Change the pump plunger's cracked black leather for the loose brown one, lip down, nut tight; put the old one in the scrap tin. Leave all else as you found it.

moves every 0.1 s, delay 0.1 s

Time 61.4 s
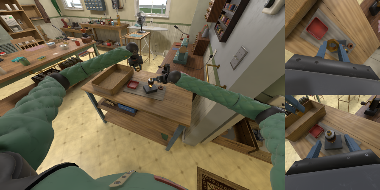C545 R531621426463555575590500544076e654600312 L488611444517591539597478510035e375582353

R477509521 L450482510517500492500
R485505513 L452484509517500493500
R493502507500501500500 L453483509517500493500
R497500504 L456483508516500493500e465502468
R500499501500500500500 L463485506514500494500e473500474
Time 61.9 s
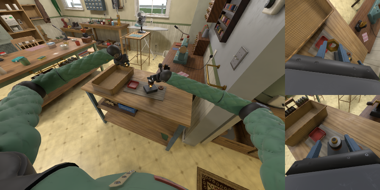C545 R524624433464555575590500543076e647602319 L463603449527573563593464501035e351583335

R500499500 L473489504510500496500e482500482
L487494502506500498500
hold
L501498499
hold
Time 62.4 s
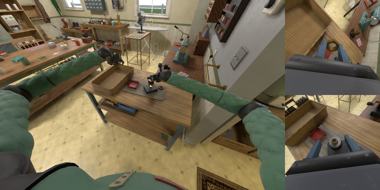C545 R523624434464555575590500543076e646602319 L455600451530565570592460497035e345582329

hold
hold
R501498498
R503498498 L502498499
hold
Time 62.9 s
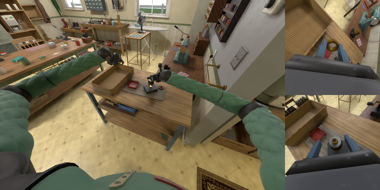C545 R524624434464555575590500543076e647602319 L455600451530565570592460497035e345582329

hold
R501499498
hold
R501499499500500500496
R500503501
R499510504500500500493
R498516506
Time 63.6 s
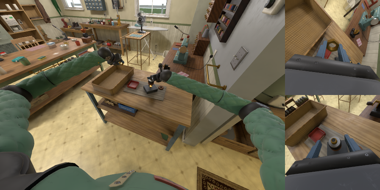C545 R524625434464555575590500543069e646603319 L455600451530565570592461497035e345582329

R497518508
R497515507
R498511505
R500505502 L501497498
R500502499500500500497
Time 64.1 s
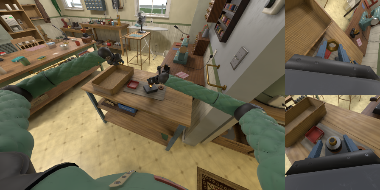C545 R522633438464555575590500543069e643606320 L455600451530565570592460497035e345582329

hold
hold
R501498499
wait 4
R501498499
hold
R501499499
R501499499
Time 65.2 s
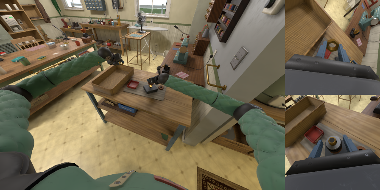C545 R522634438464555575590500543066e643606320 L456600451530565570592461497035e345582329

hold
R501498499500500500460
R501498499500500500460
R501498499500500500460
R501499499500500500490
R501497499500500500490e495504501
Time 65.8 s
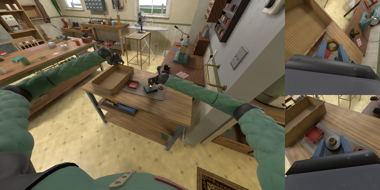C545 R522634438464556575590500543047e643606320 L456600451530565570592460497035e345582329

R501490499500500500490e495501503
R501481498e498494505
R502474497
R503473494
R511483480
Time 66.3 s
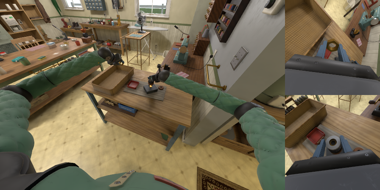C545 R523626437464556575590500543047e644603321 L456600451530565570592460497035e346582329

R518497465
R521515458501501501500
R519527462
R514542471
R509548481
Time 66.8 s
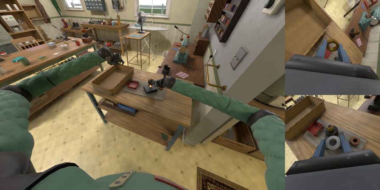C545 R531635421465555576591500542047e655608308 L455600451530565570592461497035e345582330

R505553489
R503551494500501500500e491528488
R502544497e489525491
R501534497e489520495
R501525498e492513498
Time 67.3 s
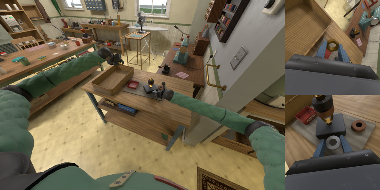C545 R533659418465555576591500542047e653620300 L455600451530565570592460497035e345583329

R501517498e493509500
R501509499e494505502
R501505499e495504502
hold
R501499499
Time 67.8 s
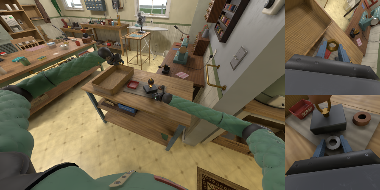C545 R533665418465555576591500542047e652623299 L455600451530565570592461497035e345582329

hold
hold
R500499499500500500517
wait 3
R501498499
hold
R501493499
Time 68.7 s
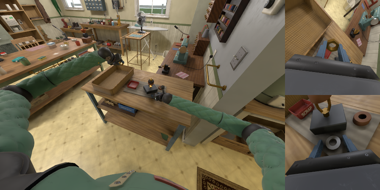C545 R533665418465555576591500542064e651623299 L455600451530565570592461497035e345582329

R501483498
R500469501499500499500
R498456504497499498500
R494448511496499498507
R490447519496499498500e491468534
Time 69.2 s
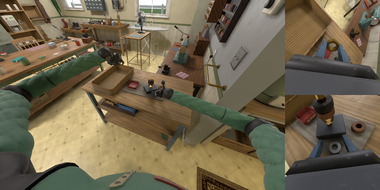C545 R532649420466558574591500542064e653612306 L455600451530565570592461497035e345583329

R487452524496499498515e484472536
R487459526496499498500e482474534
R488467523496499499503
R492477516
R495485509499499500500
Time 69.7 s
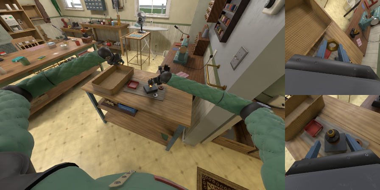C545 R525630432466564569590500544082e647600320 L456600451530565570592460498035e346582329

R499491505
R499494502
hold
R500498500
hold
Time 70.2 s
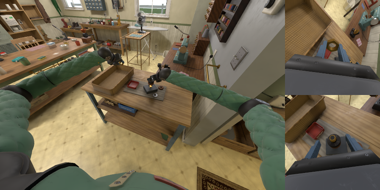C545 R524628434466564569590500544082e646598322 L455600451530565570592461497035e345582329

hold
hold
R499504501
R498510504500500499495
R496516506
R496517507500500500493
